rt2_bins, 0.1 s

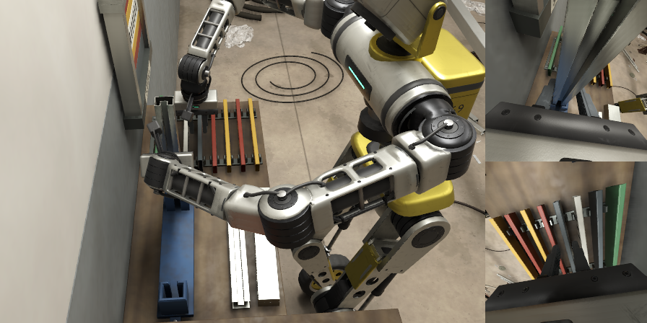R 393 -295 849, -2 -9 -100, 98 -20 0, 24. L 488 -119 929, -16 -78 -61, -98 20 0, 40. Base. Camera 548 744 1790, -18 -67 -72, -97 26 0

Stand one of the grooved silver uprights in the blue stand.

0 128 128 128 128 128 128 199 128 128 121 128 128 128 255 128 128 128
